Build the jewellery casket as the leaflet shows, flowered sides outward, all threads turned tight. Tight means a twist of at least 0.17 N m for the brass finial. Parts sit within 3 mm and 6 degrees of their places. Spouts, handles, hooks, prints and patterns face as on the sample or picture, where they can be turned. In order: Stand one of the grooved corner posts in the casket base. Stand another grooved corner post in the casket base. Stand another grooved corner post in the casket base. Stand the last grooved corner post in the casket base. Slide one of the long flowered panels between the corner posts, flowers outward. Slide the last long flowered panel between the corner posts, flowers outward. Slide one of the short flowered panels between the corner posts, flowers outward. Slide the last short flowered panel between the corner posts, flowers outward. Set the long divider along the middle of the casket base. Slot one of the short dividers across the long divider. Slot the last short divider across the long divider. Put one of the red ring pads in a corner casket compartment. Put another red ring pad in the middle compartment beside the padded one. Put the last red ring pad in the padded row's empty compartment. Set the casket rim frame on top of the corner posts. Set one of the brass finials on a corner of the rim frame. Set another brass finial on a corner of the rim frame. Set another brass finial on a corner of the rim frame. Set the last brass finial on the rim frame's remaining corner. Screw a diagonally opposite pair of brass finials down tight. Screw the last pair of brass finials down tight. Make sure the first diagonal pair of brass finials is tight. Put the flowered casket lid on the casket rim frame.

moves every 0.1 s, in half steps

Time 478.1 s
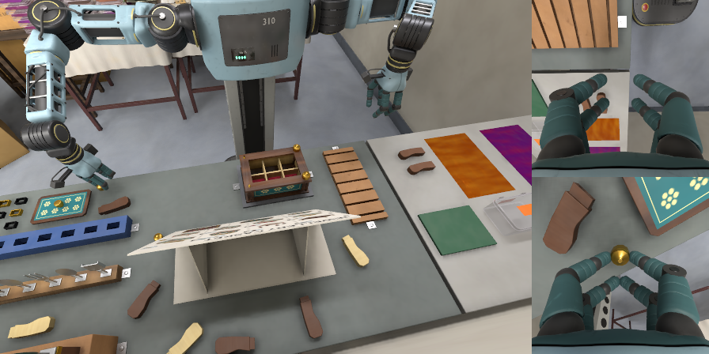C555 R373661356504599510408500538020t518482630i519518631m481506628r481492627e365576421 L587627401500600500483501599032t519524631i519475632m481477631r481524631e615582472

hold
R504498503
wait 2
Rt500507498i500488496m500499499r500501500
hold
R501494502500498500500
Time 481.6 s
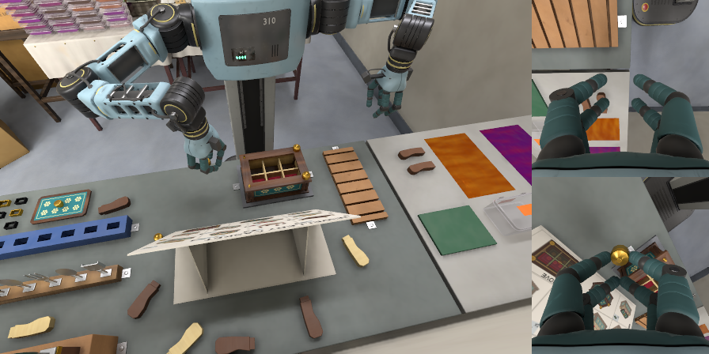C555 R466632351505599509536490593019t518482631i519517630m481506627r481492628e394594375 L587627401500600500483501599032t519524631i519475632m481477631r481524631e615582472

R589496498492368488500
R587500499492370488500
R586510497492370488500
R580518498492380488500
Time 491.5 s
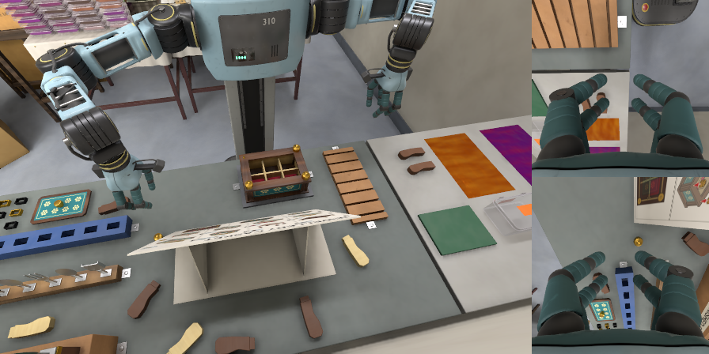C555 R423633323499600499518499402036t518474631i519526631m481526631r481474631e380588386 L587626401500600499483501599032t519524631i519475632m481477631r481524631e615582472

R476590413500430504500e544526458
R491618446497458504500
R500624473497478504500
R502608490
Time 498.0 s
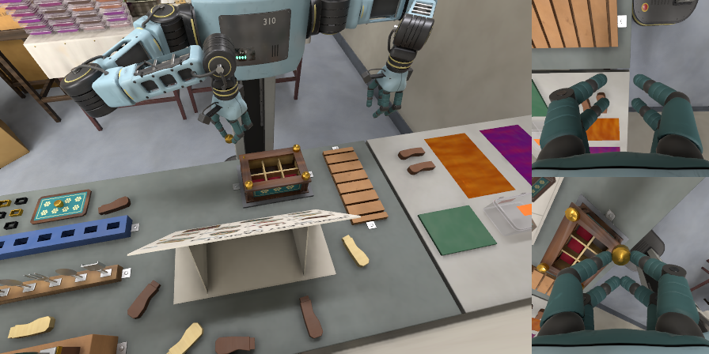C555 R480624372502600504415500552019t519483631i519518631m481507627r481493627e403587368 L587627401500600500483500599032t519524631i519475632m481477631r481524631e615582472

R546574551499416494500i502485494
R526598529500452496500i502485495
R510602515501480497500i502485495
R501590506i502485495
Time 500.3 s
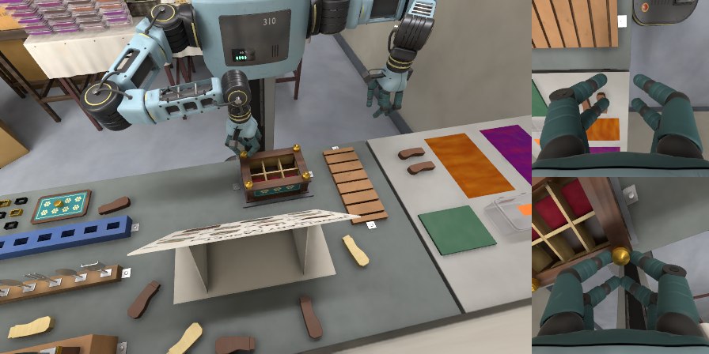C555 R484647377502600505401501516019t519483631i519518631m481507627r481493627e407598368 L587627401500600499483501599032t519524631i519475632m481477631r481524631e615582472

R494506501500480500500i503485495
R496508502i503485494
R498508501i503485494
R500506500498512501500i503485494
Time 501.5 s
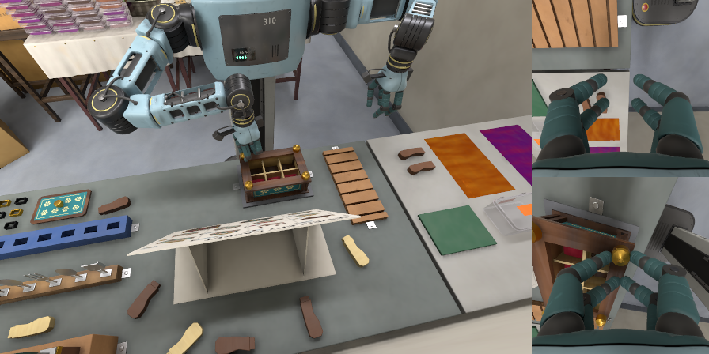C555 R487648374505600500464501593019t519483631i519518631m481507627r481493627e409602368 L587627401500600499483501599032t519524631i519475632m481477631r481524631e615582472

R501498479500636500500i504485495
R496500479500636500500i504485495
R493500481499638498500i504485494
R487500482499638498500i504485494
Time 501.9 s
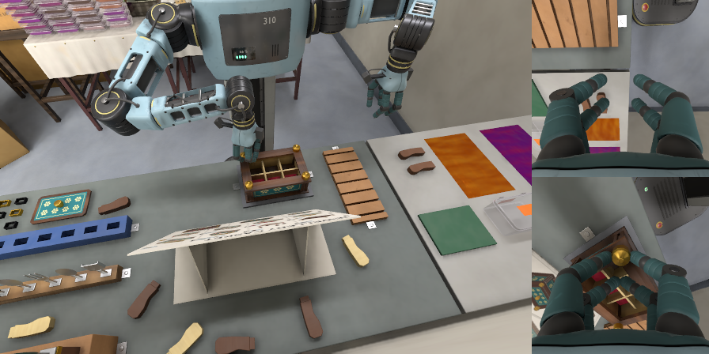C555 R487648370504600497543501590019t519483631i519518631m481507627r481493627e409604369 L587627401500600499483501599032t519524631i519475632m481477631r481524631e615582472

R484498486499638498500i504485494
R480498488500636500500i504485495
R480500492500636500500i504485494
R478500496500636500500i504485494e494498501
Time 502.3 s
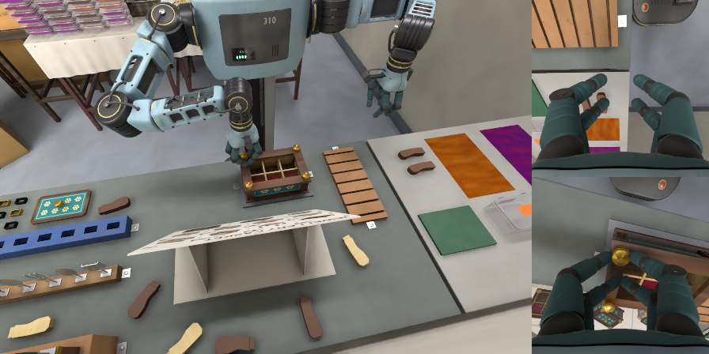C555 R484648368500600495595501531019t519483631i519518631m481507627r481493627e409607370 L587627401500600499483501599032t519524631i519475632m481477631r481524631e615582472

R476498501499636498500i504485494e489492501
R476498505499638498500i504485495e487482497
R478500509500638500500i504485495e488486499
R479500513502638499500i504485495e491488500
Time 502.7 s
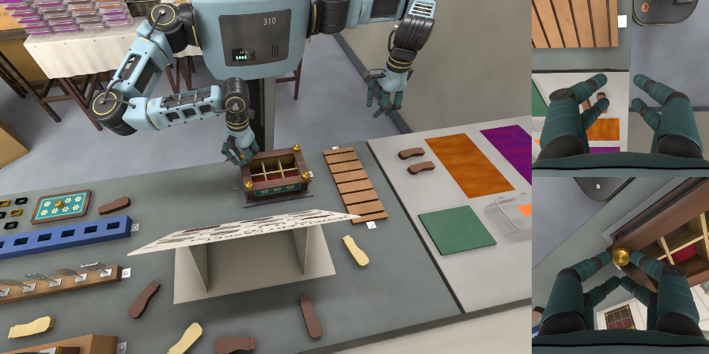C555 R481648368496600496588501452019t519483631i519519631m481507627r481493627e407605370 L587627401500600500483500599032t519524631i519475632m481477631r481524631e615582472

R481498516502636499500i504485494e491486500
R486498521500636500500i504485494e494496501
R488500522500636500500i504485494e497504504
R494500523500638500500i504485494e496496500
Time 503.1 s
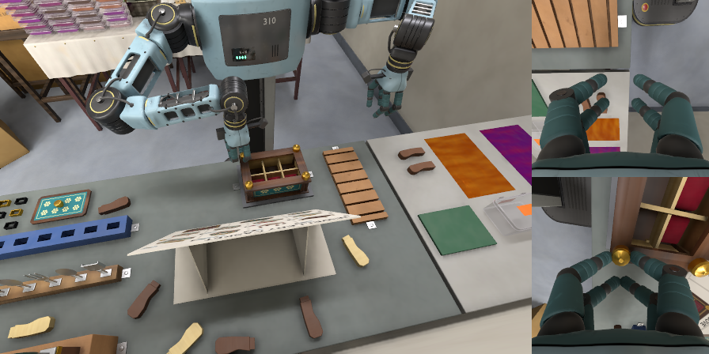C555 R478649371494600499526501404019t519483631i519518631m481507627r481493627e406604371 L587627401500600500483500599032t519524631i519475632m481477631r481524631e615582472

R498500523499638498500i504485494e496496500
R503498523500638500500i504485495e500502500
R506498521500638500500t499508498i505485495e504514503
R512498519502638499500i505485495e504520504
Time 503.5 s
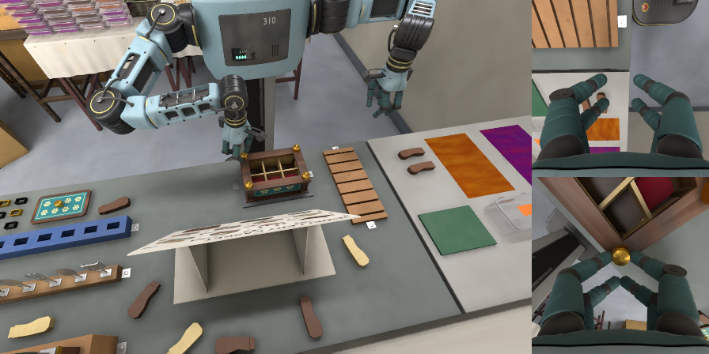C555 R479649375496600503448501415019t518483631i519519631m481507627r481493627e406604371 L587627401500600499483501599032t519524631i519475632m481477631r481524631e615582472

R513500516499630498500i505485494e507520505
R510498511499592498500i505485495
R504500507i505485495
R500498504500516500500i504485495
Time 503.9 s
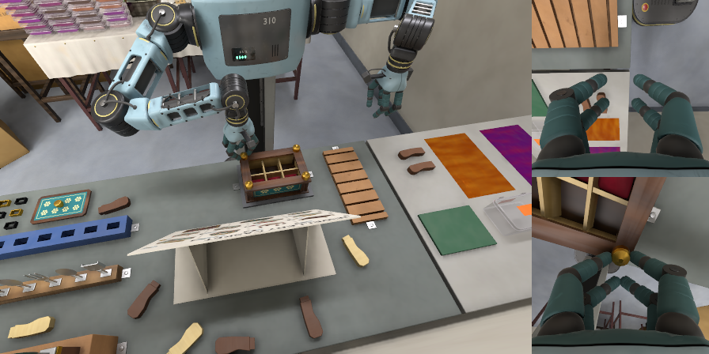C555 R481649377498600505413501450019t517483631i519518631m481507627r481493627e406607372 L587627401500600499483501599032t519524631i519475632m481477631r481524631e615582472

Ri504485495
Ri504485495
Ri504485495
R499500503500502500500t500504499i502492498m500499500r500501500
R499500503500506500500t500501500i500500499m500499500r500499500
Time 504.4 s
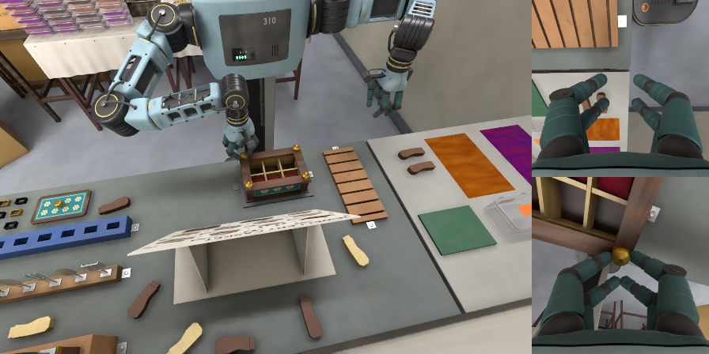C555 R481649377498600505412501452020t517483631i519519631m481507628r481492628e407607371 L587627401500600500483501599032t519524631i519475632m481477631r481524631e615582472

Rt500498500i500502500m500502500r500498500
R498498501500500500500t500496500i500504500m500504500r500496500
R498488501499496498500t500493500i500506500m500511502r500490502
R498470501497496499500t501495500i500506500m500513503r500488503
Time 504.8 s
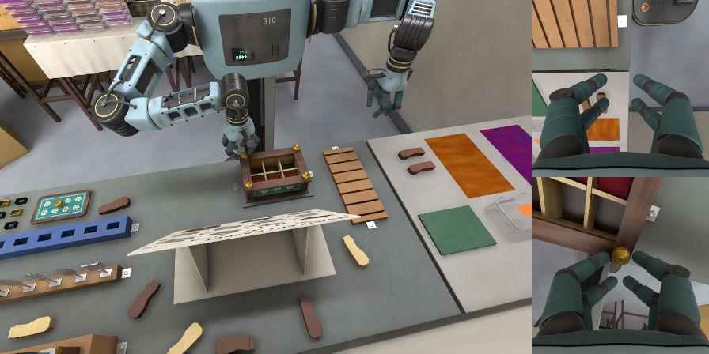C555 R481647377499600505412501452030t517477631i519524631m481513629r481486629e407607371 L587627401500600499483501599032t519524631i519475632m481477631r481524631e615582472

R496456502495498498500i500502500m500512503r500489503e502476490
R497452504492500497500i500499500e500464487
R496460502492500497500m500505501r500496501e496462488
Rr500497500e498474492
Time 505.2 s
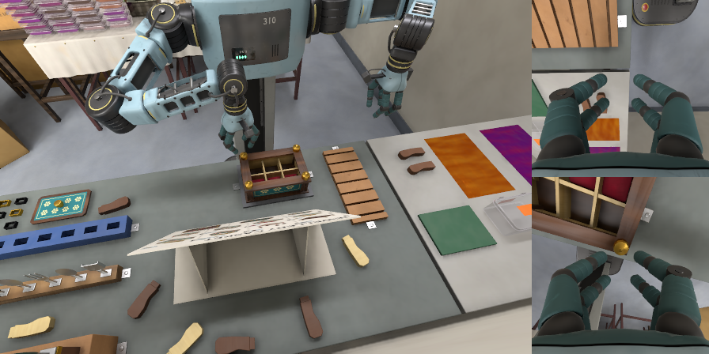C555 R481640377500600500413500452032t518476631i519524631m481522631r481478631e407602370 L587627401500600500483501599032t519524631i519475632m481477631r481524631e615582472

R498490501r500498500
hold
Rm500501500
hold
R497498504500496500500t500501500 L496498500500496500500i500503499m500501500r500499500
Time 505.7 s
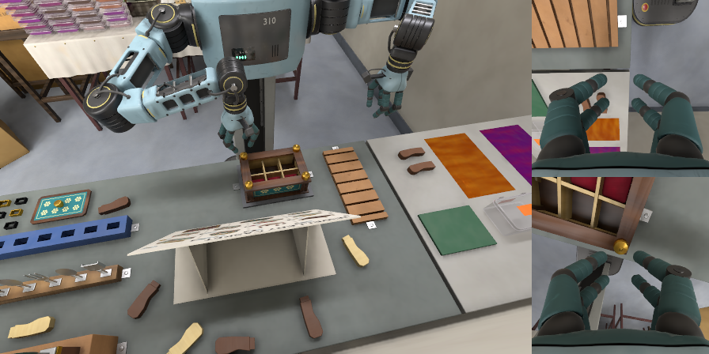C555 R481640377500600500413500451032t518476631i519524631m481524631r481476631e407601369 L587627401500600500483500599032t519524631i519475632m481477631r481524631e615582472

R499492503500480500500 L490500494500480500500i500501499m500500501
R499486503500456500500 L481502485500458500500
R500486500500426500500e498470492 L469506473498430501500
R500488500502402499500e496464493 L458508465498406501500
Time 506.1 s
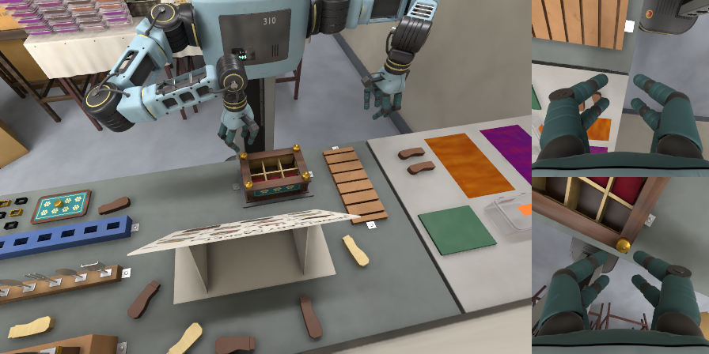C555 R481638377500600500425500434031t518477631i519524631m481524631r481476631e407599368 L584627399500600500463500593031t519524631i519477631m481476631r481523631e616582468

R500492500502386499500e495468494 L451508460496388502500
R499494503504378498500 L446508455496378502500
R501498502503372496500 L445510454496372502500
R501498502503370496500 L445510454496370502500
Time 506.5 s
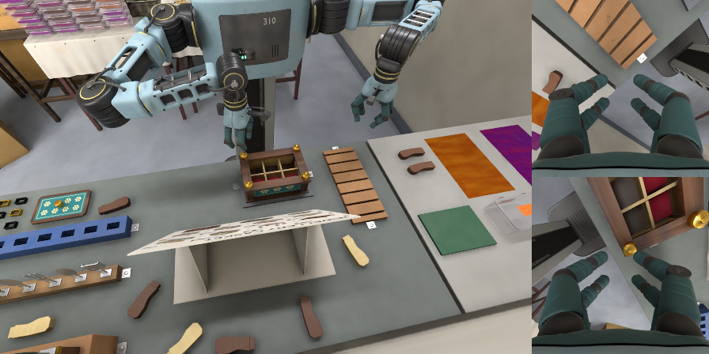C555 R481637377500600502486502401031t518477631i519524631m481524631r481476631e406595368 L576629391500600498412501548031t519524631i519477631m481476632r481523631e617581456

R500498500501370497500 L445510454495370503500e496492426
R501498502500372496500 L445508454495370503500e492486426
R501498502500372496500 L445508454496370504500e490490427
R501500502502370495500 L445508454496370504500e484494423
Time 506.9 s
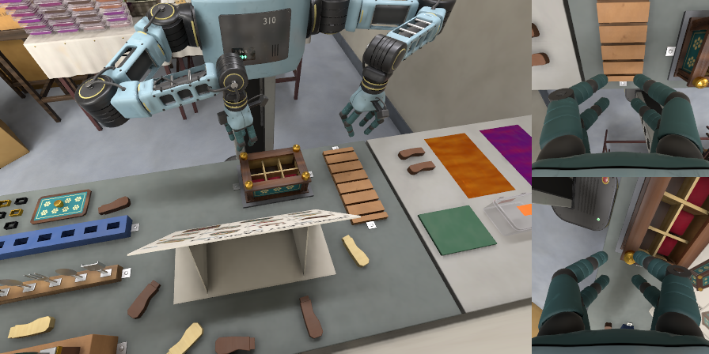C555 R482637377501600502558502419031t518477631i519524631m481524631r481476631e406594368 L567631383501600497404500473031t519524631i519477631m481476632r481523631e616579442

R501498502502370495500 L445510454494372505500e481496427
R501498502502370495500 L445510454494372505500e477496427
R501498502500372496500 L444510455495370507500e472498427
R501498502499372494500 L445510454495370507500e472500431
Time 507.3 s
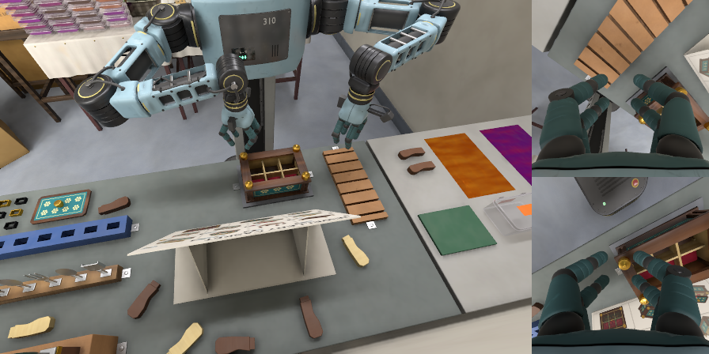C555 R482637377501600504598500482031t518477631i519524631m481524631r481476631e406594367 L558633374501600495449496414031t519524631i519477631m481476632r481523631e613578430

R501498502499370494500 L445510454495370507500e468500431
R501498502501370493500 L445510454496370509500e465498435
R501498502501370493500 L445510454496370509500
R501498502501372493500 L445510454494372510500
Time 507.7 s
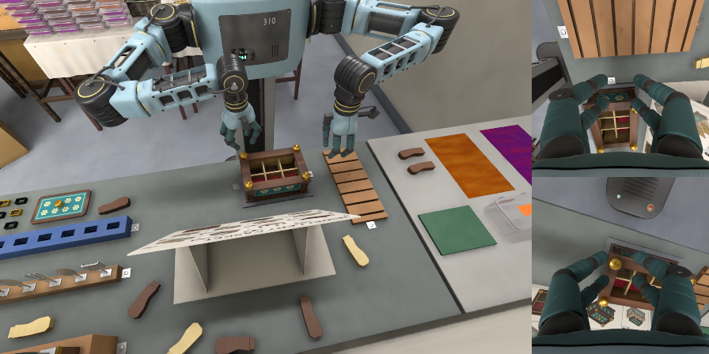C555 R483636377502600506583496556031t518477631i519524631m481524631r481476631e407593367 L549635366501600494523494403031t519524631i519477631m481477632r481523631e607578418

R503498501498372492500 L445510454494372510500
R503498501498370492500 L445510454494372510500
R504498503499370489500e500496500 L445510454495370512500
R502498504500370491500 L448510455495372512500
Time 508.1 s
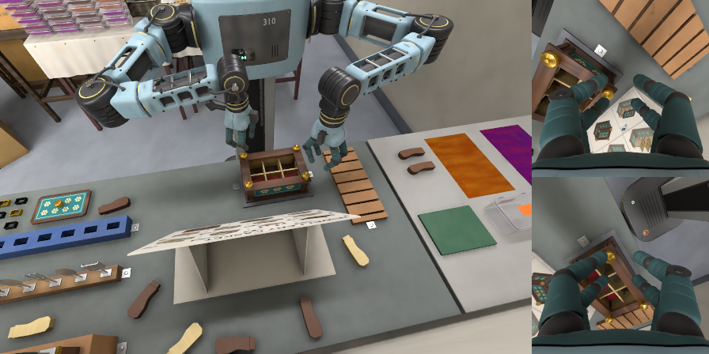C555 R483636377502600507521493597031t518477631i519524631m481524631r481476631e407594367 L539637357502600492584494446031t519524631i519477631m481476632r481523631e599579408

R501500502499372489500 L452510457495382512500
R501500502499372489500 L457512463496398509500
R503500501499372489500 L470518475496426506500
R504502503499372489500 L481522485496452504500
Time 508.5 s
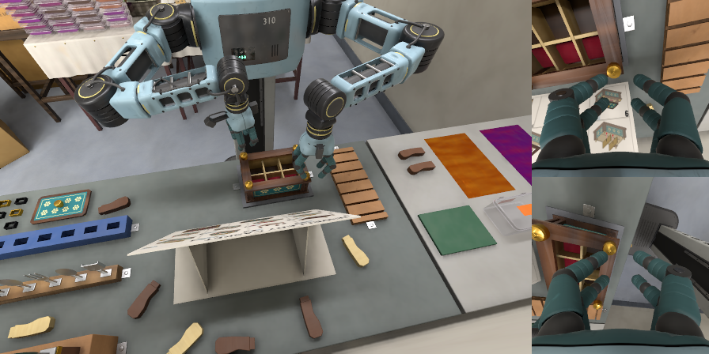C555 R483636377502600508448494585031t518477631i519524631m481524631r481476631e407593367 L532639350502600491600498505031t519524631i519477631m481476632r481523631e592581401

R504506503498380487500 L490516494497474504500
R502512504499392489500
R501522502498420492500 L498502501
R501530502499450494500e499506503
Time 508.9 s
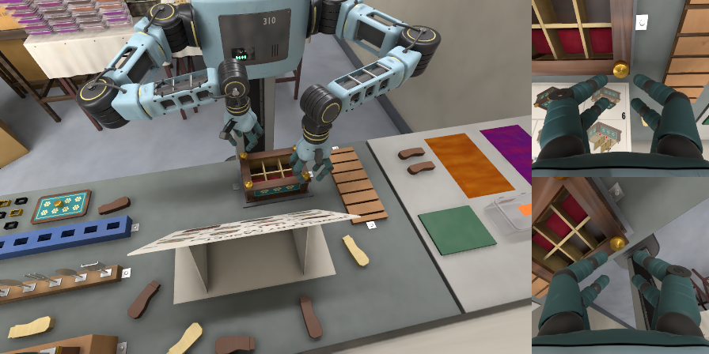C555 R484638377502600510407499536031t518477631i519524631m481524631r481476631e407595367 L531641349502599490599500517031t519524631i519477631m481476632r481523631e591582400

R501524502498476496500
R499514503499490498500
hold
R499500503
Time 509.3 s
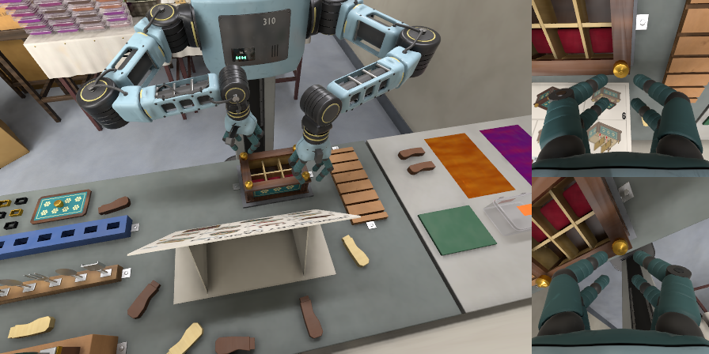C555 R484642377503600510403500526031t518477631i519524631m481524631r481476631e407595368 L531641349502599490599500517031t519524631i519477631m481476632r481523631e591582400

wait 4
L499498503
hold
hold
R499512503500486500500 L501514502500494500500
R497526504500476500500 L502528504500486500500
R497534504500476500500 L504536503
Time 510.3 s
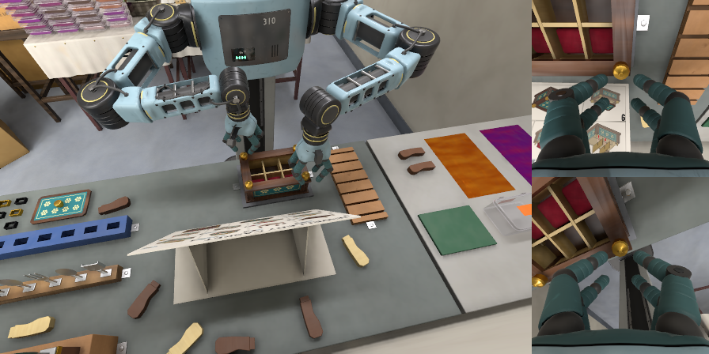C555 R484643377502599510402500520031t518477631i519524631m481524631r481476631e407596368 L531643349502599490598500520031t519524631i519477631m481476632r481523631e591583400

R499532503498484501500t500505500i500494500m500495500r500505500 L502532504500492500500t500496500i500504500m500506499r500496500e496506497
R499522503 L501522502
Rt500505500m500495500 Lt500496500r500496500
Rt500502499i500497499m500497499 Lt500501500i500500501m500501500r500500501
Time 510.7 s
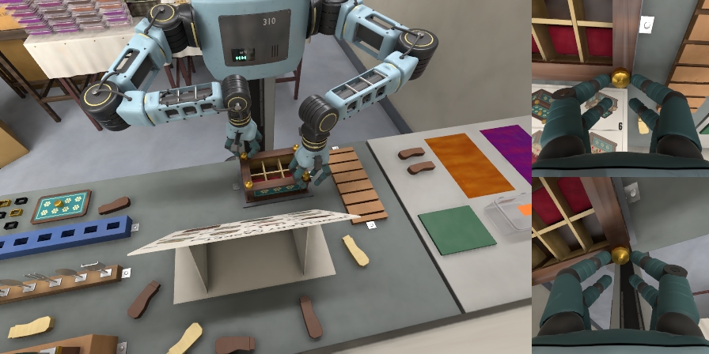C555 R484648377501600509401500513022t518481631i519520631m481520631r481480631e407598368 L531648349502600490597500523024t519520631i519480631m481481631r481520631e591584400

Rt500505498i500492497m500493498r500506498 Lt500497500i500505499m500506499r500495499
Rt500508497i500488495m500489496r500510496 Lt500493498i500510497m500511497r500490497
Rt500507498i500488496m500491497 Lt500492498i500511496m500511496r500489496
R501500502500502500500t500507498m500494498r500507498 L499498503500502500500t500492498i500511497m500509497r500491497
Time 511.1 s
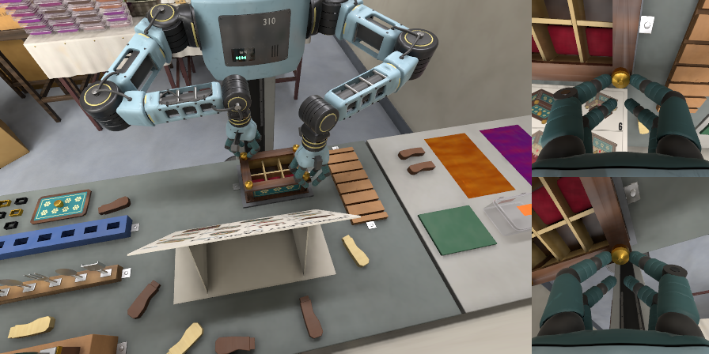C555 R484648377501600509401500513019t518482630i519518631m481511628r481488628e407598368 L531648349502600490597500523021t519519630i519482630m481490629r481512629e591584400

R503500501500512500500 L496498502500512500500i500511497
R506500499500550500500t500507498r500501500 L492498502500550500500
R512500496500592500500 L486498503500592500500t500494498i500510497m500500501r500500501
R514500493502622499500i500490497m500501501r500499501 L482500505500620500500t500495499i500507498m500498501r500502501
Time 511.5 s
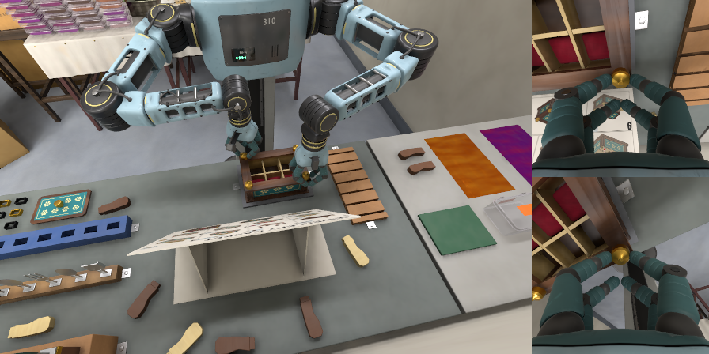C555 R485648377503600509407500536019t518482630i519518631m481509628r481491627e407598368 L530648349500600490600500499020t519518631i519482631m481493628r481508628e591584400

R515500490501632497500m500501500 L481500507500632500500t500494498i500508497
R512500487499636498500i500489496m500499500 L481500512500636500500t500493497i500510496m500501499r500499499
R510500484500636500500r500501499 L485500514498636501500i500511496m500502499r500498499
R505500484500636500500i500488496m500499500r500501499 L487498518498636501500t500493498
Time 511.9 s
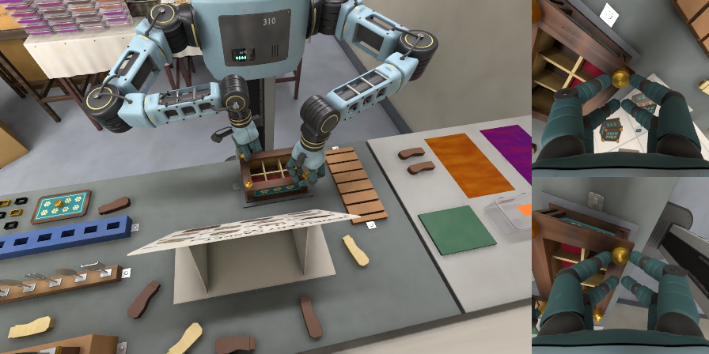C555 R487648374509600504460500592019t518482630i519518631m481508628r481491628e406601369 L527648351493600493570500428020t519518630i519482631m481493628r481509628e591585401

R503500483500636500500e501508502 L490498521498636501500e499498498
R498500483500636500500e501508502 L495498521499636498500
R494500483500636500500e501510502 L497500521499636498500
R490500485499636498500e502514504 L502500521500638500500
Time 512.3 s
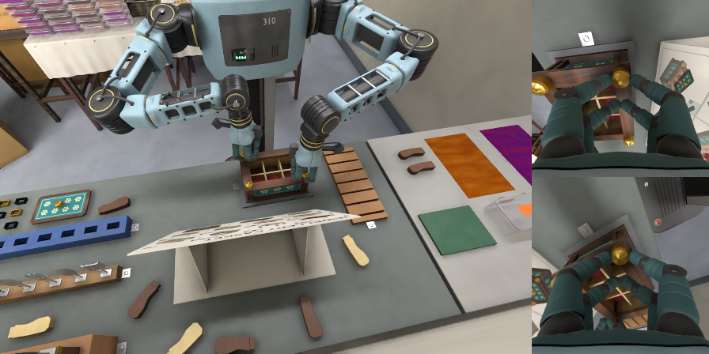C555 R487648371509600496538500592019t518482631i519518631m481508628r481491627e407602370 L525648354490600500497500400020t519518631i519482631m481493628r481508628e591585400

R487500487499636498500e504516504 L506500521500638500500
R484500490499638498500e504516504 L509500518500636500500
R483500493500638500500 L513500516500636500500
R481502498500636500500 L515498512500636500500
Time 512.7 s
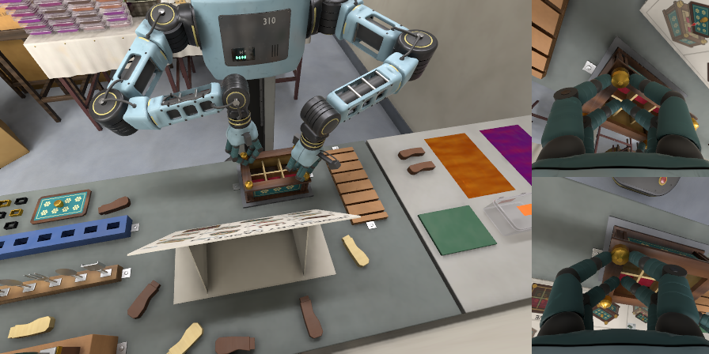C555 R485648368503599490593500536019t518482631i519518631m481508628r481491627e407605370 L527648357493600507426500433020t519518631i519482631m481493628r481508628e590584400

R480500501500636500500e505500497 L519498511500636500500
R480500505500636500500e499476489 L519500506500636500500
R482500509500636500500e500466487 L519500502499638498500
R484500513499636498500e499470489 L519500497499638498500
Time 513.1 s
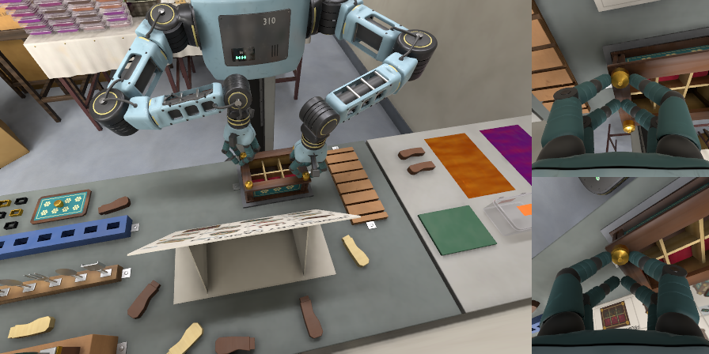C555 R481648368495599491591500458019t518482631i519518631m481508628r481491627e408603369 L530648358501600510400500508020t519518631i519482631m481493628r481508628e590584400

R486500516499636498500e500474491 L518498495500636500500
R488500517500638500500e499484494 L515498490500636500500
R492500520502638499500e500486496 L514498488500636500500
R496500522500638500500e501490497 L511500486500638500500
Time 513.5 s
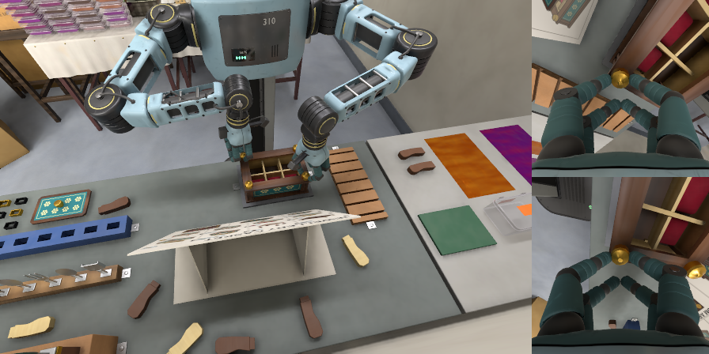C555 R479648371491600497532500405019t518482631i519518631m481508628r481491627e408600368 L533648357508600506437500577020t519518631i519482631m481493628r481508628e590583399

R500500522500636500500e502498499 L507500483500636500500
R504500521500636500500e501508502 L503500483500636500500
R508500521500636500500e500516504 L499498480500636500500
R512500519500636500500e498518505 L495498482500636500500
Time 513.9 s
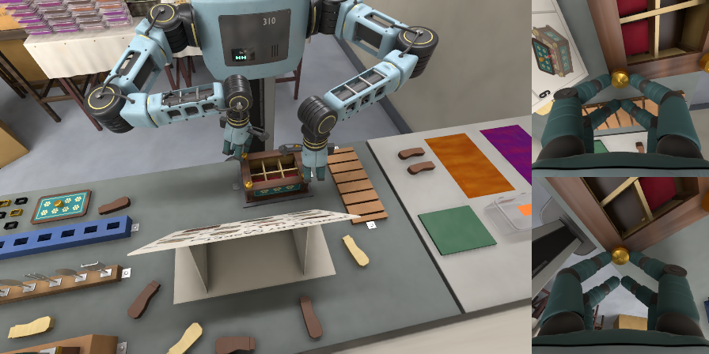C555 R479648375491600504453500411019t518482631i519518631m481508628r481491627e408600368 L534648353510600499512500599020t519518631i519482631m481493628r481508628e590582399

R514502515500630500500 L492498484499630498500
R510502511500592500500 L493500490497592499500
hold
R502500504500516500500 L497500499500516500500
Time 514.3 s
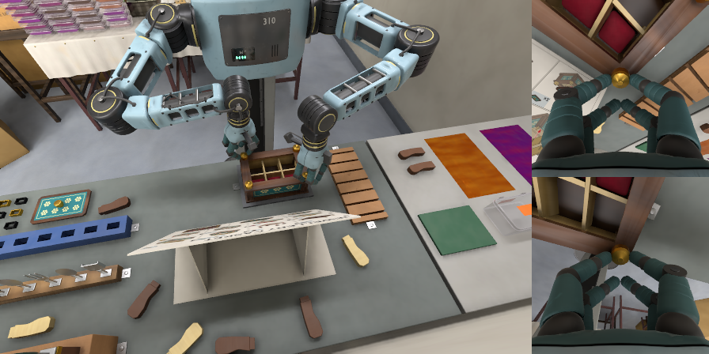C555 R481648377495599509412500453019t518482631i519518631m481508628r481491627e408603369 L533648351508599493565500576020t519518631i519482631m481493628r481508628e590582400

hold
hold
hold
R500500500500496500500t500504499i500494498 L501498502500496500500t500496499i500506499
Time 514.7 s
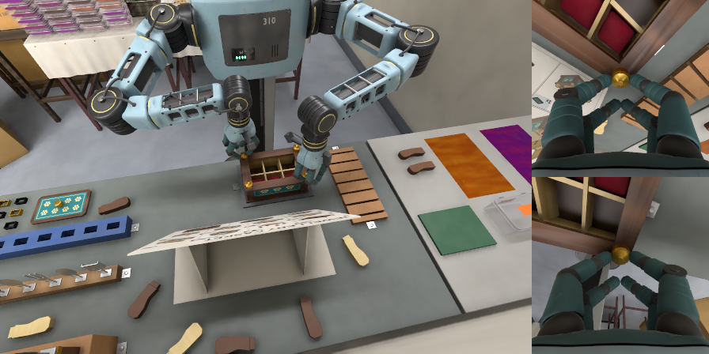C555 R481648377495599509411500454019t518482631i519518631m481508628r481491627e408603369 L533648351508599493567500575020t519518631i519482631m481493628r481508628e590582400

R498500501500486500500t500499500i500499500 L502498504500486500500t500499500i500499500m500501500r500501500
R494500496500448500500t500498500i500502500m500502500r500498500 L504498509500448500500t500502500i500498500m500498500r500502500
R489500492500406500500t500496500i500504500m500505500r500495500 L505498515498406501500t500504500i500496500m500495501r500504501
R487500488500376500500t500496500i500504500 L505498520498376501500t500505500i500496500m500494501r500505501
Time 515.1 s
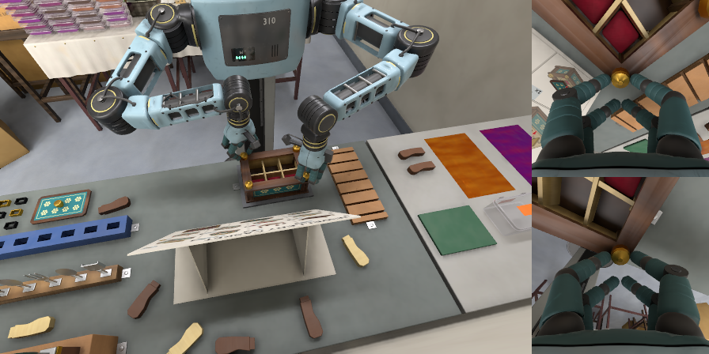C555 R480648376493599507426500433024t518480631i519521631m481510628r481490627e408602369 L534648352509600495546500589025t519520631i519480631m481492628r481510628e590582400

R490498485500364500500 L504498521500364500500t500503500i500497500m500493501r500507501
R492498484500360500500i500501500m500508502r500493502e501476493 L500500522500360500500i500499500m500490502r500508502e496502496
R495498482500360500500m500509503r500492503e499474494 L496500522500360500500m500490502r500508502
R500498482500360500500m500509502r500492503 L492500520500360500500m500492502r500507502
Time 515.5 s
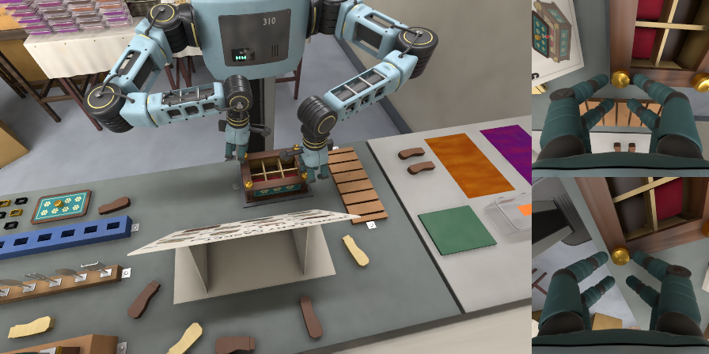C555 R479648373490599500498500400030t518477631i519523631m481517629r481483629e408598368 L534648355509600503467500594030t519523631i519477631m481482630r481518630e589582399

R506498481500360500500m500506501r500494502 L487498518500360500500m500495501
R510500484498360501500m500503501 L484500517500360500500
R513500487498360501500m500502501 L482500513500360500500m500498500r500502500
R515500490500358500500 L481500507500360500500
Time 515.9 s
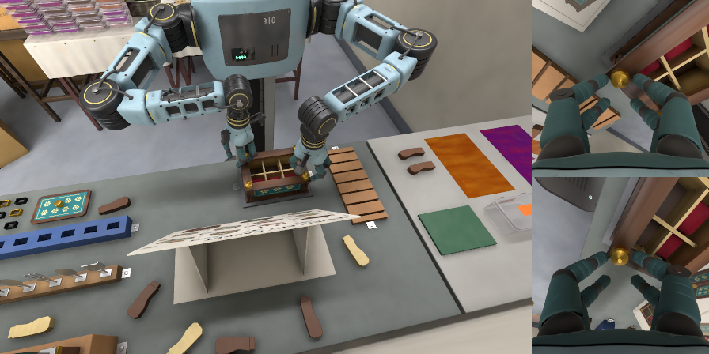C555 R480648369493599493572500431030t518477631i519523631m481523631r481478631e408596367 L532648358504600509408500539030t519523631i519477631m481478631r481522631e589584399

R519498493500358500500t500499500e496480497 L479498504500358500500r500501500
R519498497500360500500r500499500e495480498 L479498499500358500500
R521498501500360500500e495482498 L480498496498360501500
R521498505500360500500e497486499 L483498493498360501500
